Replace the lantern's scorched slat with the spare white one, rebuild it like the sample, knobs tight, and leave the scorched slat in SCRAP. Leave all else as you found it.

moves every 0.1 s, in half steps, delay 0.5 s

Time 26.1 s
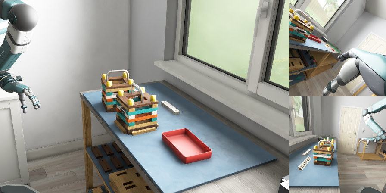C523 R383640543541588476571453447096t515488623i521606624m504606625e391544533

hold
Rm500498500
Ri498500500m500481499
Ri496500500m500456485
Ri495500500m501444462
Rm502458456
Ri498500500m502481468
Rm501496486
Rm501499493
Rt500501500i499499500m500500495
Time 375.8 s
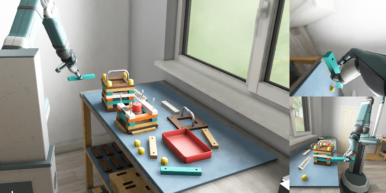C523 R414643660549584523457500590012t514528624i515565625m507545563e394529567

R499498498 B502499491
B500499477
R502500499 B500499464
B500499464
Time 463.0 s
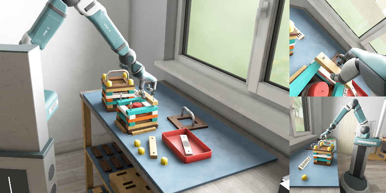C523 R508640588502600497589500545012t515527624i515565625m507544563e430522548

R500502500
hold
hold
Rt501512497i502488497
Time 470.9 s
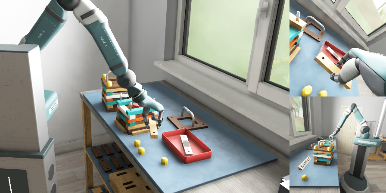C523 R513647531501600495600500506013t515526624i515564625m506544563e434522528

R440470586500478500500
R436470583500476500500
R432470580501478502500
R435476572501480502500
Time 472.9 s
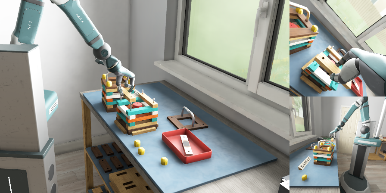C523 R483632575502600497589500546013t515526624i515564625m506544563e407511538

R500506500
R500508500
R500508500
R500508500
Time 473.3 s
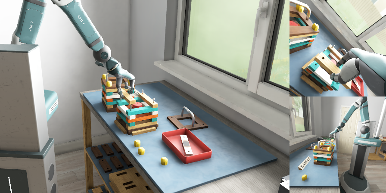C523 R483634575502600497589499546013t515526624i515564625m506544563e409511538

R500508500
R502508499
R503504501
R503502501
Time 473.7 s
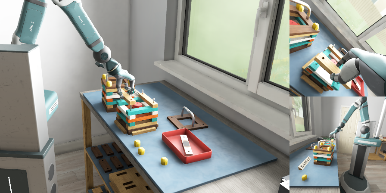C523 R483635575502600497589499546013t515526624i515564625m506544563e409512539

R499500503
R499502503
R498502501
R497502499
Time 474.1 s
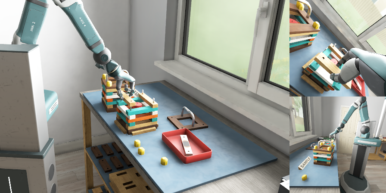C523 R483637575502600496589499546013t515526624i515564625m506544563e411512539

R499504498
R501504497
hold
R503500501
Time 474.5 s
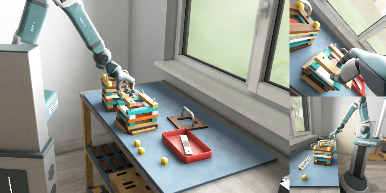C523 R483637575502600497589499546013t515526624i515564625m506544563e411512540

R503502501
R501504502
R501508502
R500510500
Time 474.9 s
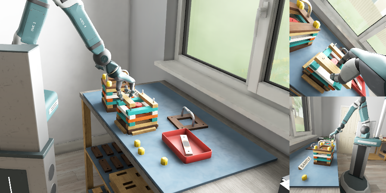C523 R483637575502600497589499546013t515526624i515564625m506544563e412512540

R500510500
R500510500
R500510500
R500512500
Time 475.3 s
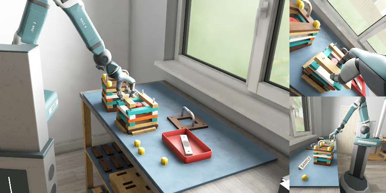C523 R483638575502600497589499546013t515526624i515564625m506544563e412513540

R500512500
R500510500
R500510500
R498508501
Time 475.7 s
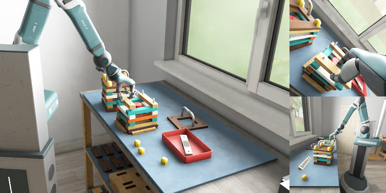C523 R483640575502600497589499545013t515526624i515564625m506544563e414513541

hold
R500502500
R500500500
hold
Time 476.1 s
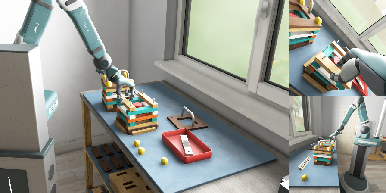C523 R483642575502600496589499545013t515526624i515564625m506544563e416514542

Rt501508498i501493498
Rt500501500i500499500
Rt500498500i500502500
Rt500496500i500504500
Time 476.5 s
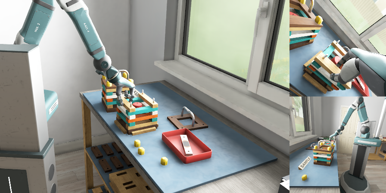C523 R483643575502600497589499546013t515526624i515564625m506544563e417515542

Rt500493500i500509500m500500502
Rm500497504
Rt500498500i500505500m500500507
Ri500501500m500500506
Rm500500506
Rt500501500m500500505
R500488500m500500502
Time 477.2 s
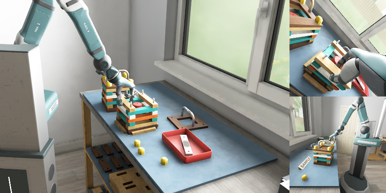C523 R483643575502600497589499546020t515522624i515569626m506544563e417515542

R500468500m500501502
R503442501
R508422502
R533436510
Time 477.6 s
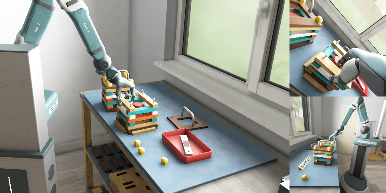C523 R483643575502600497589499546024t515520624i515574626m506543571e417515542

R570476519500502500500
R597508527501504502500
R606520526501506502500
R602520524502506499500
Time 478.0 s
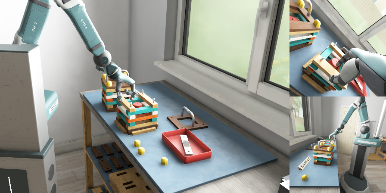C523 R483637575503600497589499546023t515520624i515574626m506544574e411512540

R601518522502506499500
R606520522
R606520519502504499500
R603520517502506499500
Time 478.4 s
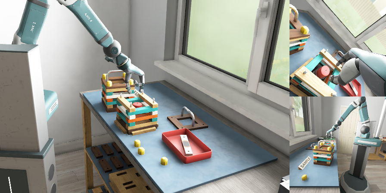C523 R496630579502600496590500544023t515520624i515574626m506544574e415513541

R604518516502506499500
R606518515502506499500
R605520513
R597528511501504497500
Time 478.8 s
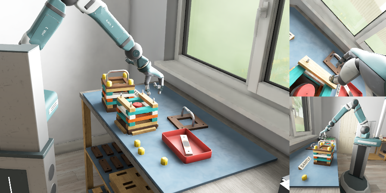C523 R518634584501600497591501540023t515520624i515574626m506544574e431523546

R582542508501504497500
R557552505
R526552502501502497500
R504538500
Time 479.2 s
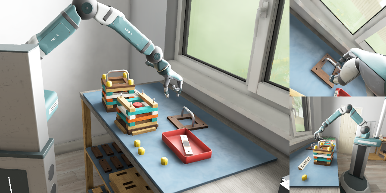C523 R541638588500600498593501536023t515520624i515574626m506544574e446536550

R499518498
R500504500
hold
hold
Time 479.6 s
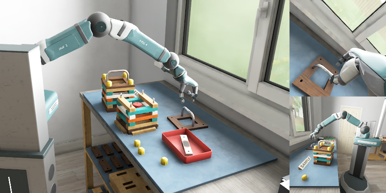C523 R558646590500600498594501534023t515520624i515574626m506544574e458553552

hold
hold
Rt500497501i501504501m500500504
Rt500487502i501515502m499501521
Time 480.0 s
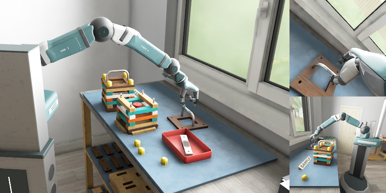C523 R559651590501600498594500534023t515520624i515574626m506544574e459556553

Rt500476501i504522501m498522542
Rt500472498i507525498m500552545
Rt500480497i507518497m501558529
Ri505510497m502543509
Rt500496499
hold
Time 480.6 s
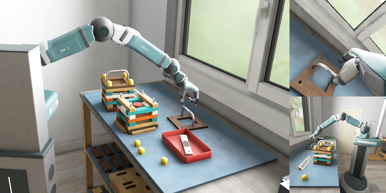C523 R559651590501600498594500534036t515513626i516584628m506543588e459556553

R500502500t500505501i500492501m500494499
R500516500t500512501i500484501m500488500
R500530500t500514501i500485501m500488500
R500540500501502502500t500512500i500488500m500487500
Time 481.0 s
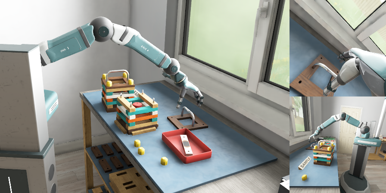C523 R559651590501600498594500534096t515489623i523605624m506603626e459556553

R500542500t500511500i500488500m500488500
R500540500500500500500t500512500i500488500m500488500
R500532500t500512500i500488500m500488500
R500520500t500511500i500488500m500488500
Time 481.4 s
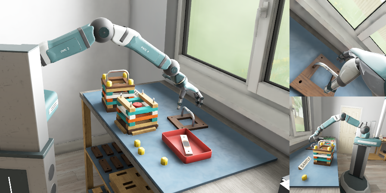C523 R559653590501600498594500534084t515496625i523594625m506597625e459557553

Rt500510500i500488500m500488500
Rt500510500i500488500m500488500
Rt500510500i500488500m500488500
Rt500511500i500494500m500488500
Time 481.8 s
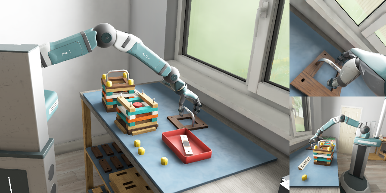C523 R559662590500600499594500533055t515511625i524579625m506582625e462562553

Rt500511500i500494500m500495500
Rt500505500i500498500m500498500
Rt501508497i499493498m500495498
Rt500504500i500498500m500497500
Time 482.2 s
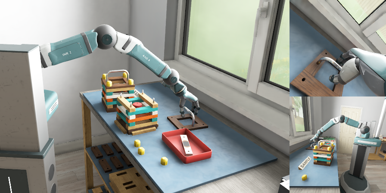C523 R559663590500600499594500533028t515523625i524565626m506567625e462564554

Rt501511497i499495498m500495498
Rt502520492i498491496m499492496
Rt499498501i501502501m500501501
hold
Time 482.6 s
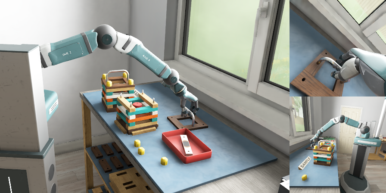C523 R559663590500600499594500533010t515533625i524558626m506559625e462564554

Ri501503501
hold
hold
hold
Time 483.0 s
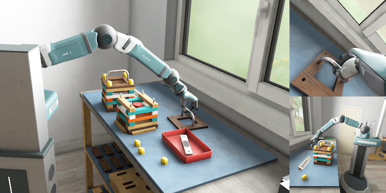C523 R559664590500600499594500533000t516545621i523553624m506552623e462564554

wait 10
R497490499
R497482499
R499478498
R500476500
R500472500
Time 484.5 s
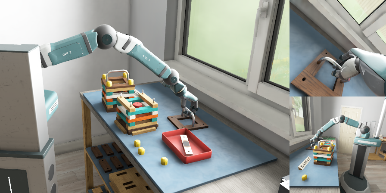C523 R559663590500600499594500533005t515537625i524556625m506557626e462564554

R500466500
R500454500
R500444500t501501499m500499499
R500432500t501502499
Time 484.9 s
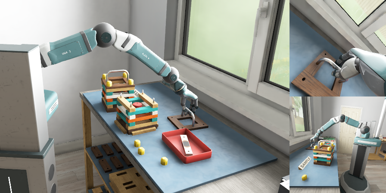C523 R559660590500600499594500533005t515537625i524556625m506557626e461561553

R498428501
R498426501
R497426499
R490426499i500499500
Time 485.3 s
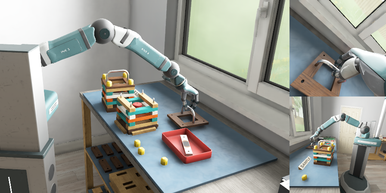C523 R559653590500600499594500533006t514536625i524557625m506557626e460557553

R481428499500498500500
R468436499t500502499
R456446499500498500500t500503500
R444458499500496500500
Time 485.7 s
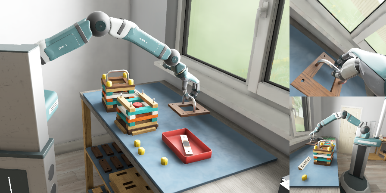C523 R558638590500600499594500533006t515536624i524557625m506557625e456550552

R435470497498496501500
R429484496498496501500
R426492495498496501500
R426498495498496501500
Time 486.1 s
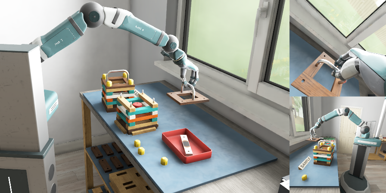C523 R555624589501600499594500534006t515536624i524557626m506557625e450540550

R426500495498496501500
R427500492498496501500i499498500
R427500492498496501500t501503499m500498499
R428500489500496500500
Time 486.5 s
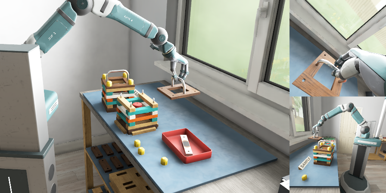C523 R541617589501600498593500537005t515537625i524557626m506557625e439529548

R428500489500496500500i500498499
R428500489498496501500
R430500488499496503500t500502499
R437500489498496501500
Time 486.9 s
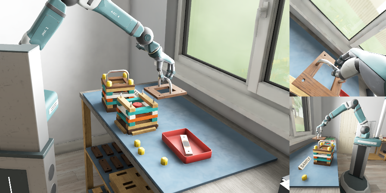C523 R525617587501600498592500540005t515537625i524557626m506557625e428521545

R444500490
R454500491498498501500t500503499
R467498493i500499499
R483498498
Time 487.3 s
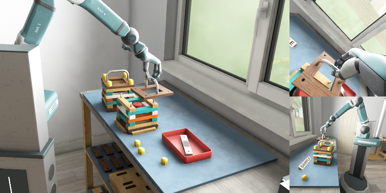C523 R510617584502600497590499543005t516537625i524557626m506557625e417515542

R496500500500500500500
hold
hold
hold
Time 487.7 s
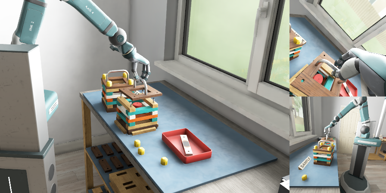C523 R497617582502600497589500545005t515537624i524556625m506557625e408511538

Rm500498500
hold
hold
R500510500501502502500i499499500
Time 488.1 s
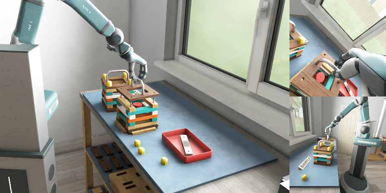C523 R495617582502600497589500545005t515537624i524557625m506557625e407511538

R502520499t499502499
R502520499
R502514499m500499499
R500508500t500502500
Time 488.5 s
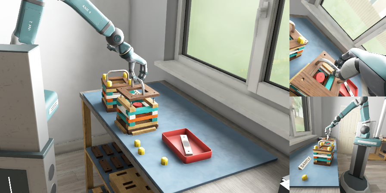C523 R495617582502600497589500545004t515537624i524557625m507557626e407511538

Ri501501500m500501500
R500500500m500501500
hold
Rt501500500
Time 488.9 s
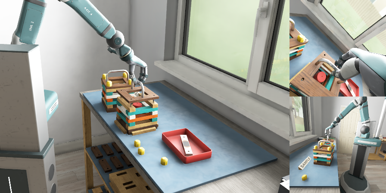C523 R496621581501600497590500544004t515537624i523556625m507556626e409511539

Ri500499500
R500496500
R500488500
R500484500
